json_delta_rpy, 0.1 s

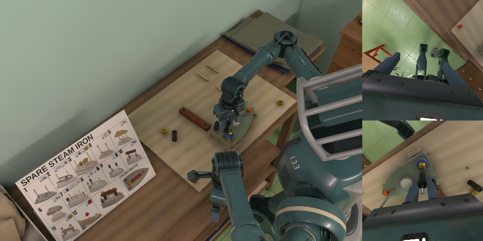R 364 -217 110, 0 -1 -100, 67 74 -1, 20. L 300 186 265, 0 0 -100, 0 -100 0, 110. Base. Camera 245 739 1361, 18 -58 -79, -95 -31 0

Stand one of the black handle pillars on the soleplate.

{"right": {"position": {"x": 0.0, "y": -0.1, "z": -1.3}, "grip": 0.15}}
